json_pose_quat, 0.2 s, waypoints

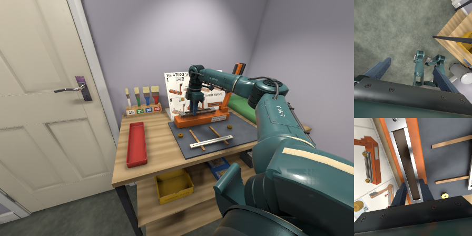R 479 -528 89, 3 -1 -100, -91 41 -3, 33. L 310 279 219, 0 0 -100, 0 -100 0, 110. Base. Head -42 29. Camera 97 -61 382, 65 -58 -49, -67 -74 0
{"right": {"position": [0.479, -0.528, 0.089], "rotation": [0.010, -0.544, 0.839, -0.013], "gripper": 0.033}, "left": {"position": [0.310, 0.279, 0.219], "rotation": [0.000, 1.000, 0.000, 0.000], "gripper": 0.110}, "base": [0.000, 0.000, 0.000], "head": [-0.736, 0.514]}

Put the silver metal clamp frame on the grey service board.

{"right": {"position": [0.479, -0.529, 0.094], "rotation": [0.028, -0.543, 0.838, -0.045], "gripper": 0.000}, "left": {"position": [0.309, 0.279, 0.220]}}
